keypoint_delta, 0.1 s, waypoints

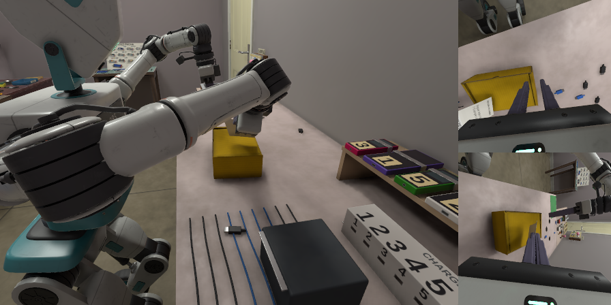R 22 217 617, -16 55 82, 13 -82 57, 0. L -55 261 859, 16 99 1, -5 0 100, 30. Camera 405, -1 46 89, 100 1 0

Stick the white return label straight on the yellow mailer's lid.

R517501575463503486459496491 L553494474489501498489501499
